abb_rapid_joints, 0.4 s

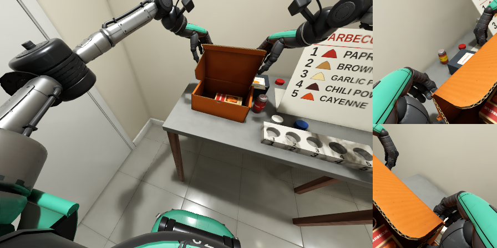R joints 121 43 -109 84 -77 41 -150, 649 -115 195, 3 33 -94, 96 26 12, 43, tips 13 17 125, 21 75 126, 4 75 126, -13 76 122, -28 78 109. L joints 100 29 -78 56 107 -59 -7, 686 88 196, -7 -33 -94, -82 55 -13, 43, tips 12 -18 124, 21 -75 125, 4 -76 125, -12 -76 122, -28 -78 109. Torso joints 226. Base. Head 14 41. Camera 144 21 412, 62 18 -76, 24 -97 -4
T_ROB_R: MoveAbsJ [120.6,43.2,-108.9,84.1,-77.0,41.2,-150.4], vmax, fine, tool0;
T_ROB_R: g_MoveTo 42.9;
T_ROB_R: Set_thumb [13.1,17.2,124.5];
T_ROB_R: Set_index [21.1,75.0,125.5];
T_ROB_R: Set_middle [4.1,75.2,125.6];
T_ROB_R: Set_ring [-12.8,75.6,121.9];
T_ROB_R: Set_little [-27.8,77.8,109.3];
T_ROB_L: MoveAbsJ [100.3,29.1,-77.8,55.8,107.3,-59.5,-6.7], vmax, fine, tool0;
T_ROB_L: g_MoveTo 42.8;
T_ROB_L: Set_thumb [12.3,-17.6,124.3];
T_ROB_L: Set_index [21.1,-75.3,125.0];
T_ROB_L: Set_middle [3.8,-75.6,125.2];
T_ROB_L: Set_ring [-12.0,-76.3,122.1];
T_ROB_L: Set_little [-27.8,-77.8,109.3];
Set_torso [225.6];
Set_base [0.0,0.0,0.0];
Set_head [14.1,41.4];

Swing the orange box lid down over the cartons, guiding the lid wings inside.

T_ROB_R: MoveAbsJ [123.3,48.0,-113.2,95.6,-89.3,34.7,-136.7], vmax, fine, tool0;
T_ROB_R: g_MoveTo 41.6;
T_ROB_R: Set_thumb [17.4,19.2,124.8];
T_ROB_R: Set_index [21.1,75.4,125.6];
T_ROB_R: Set_middle [4.1,75.4,125.8];
T_ROB_R: Set_ring [-12.5,75.0,121.6];
T_ROB_R: Set_little [-27.9,78.2,108.9];
T_ROB_L: MoveAbsJ [97.0,38.4,-78.1,72.1,103.8,-51.3,0.0], vmax, fine, tool0;
T_ROB_L: g_MoveTo 42.1;
T_ROB_L: Set_thumb [17.4,-18.8,124.2];
T_ROB_L: Set_index [20.9,-76.1,125.1];
T_ROB_L: Set_middle [3.9,-75.1,125.6];
T_ROB_L: Set_little [-27.4,-78.0,109.0];
Set_base [0.0,0.1,0.0];
Set_head [14.0,41.3];
